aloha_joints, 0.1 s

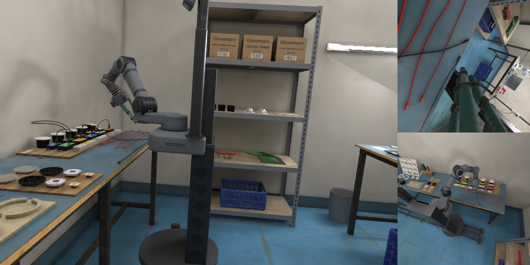R joints 0 43 36 85 -60 99 -47, 350 -323 899, -58 -14 -80, -18 -94 30, 24. Torso joints 635. Base. Camera -142 1400 1124, 5 -99 -16, -100 -6 6
[-0.004, 0.753, 0.624, 1.484, -1.056, 1.732, -0.819, 0.19, 0.635, 0.000, 0.000, 0.000]

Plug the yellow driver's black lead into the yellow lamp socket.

[-0.015, 0.752, 0.705, 1.538, -1.208, 1.619, -0.771, 0.19, 0.635, 0.000, 0.000, 0.000]
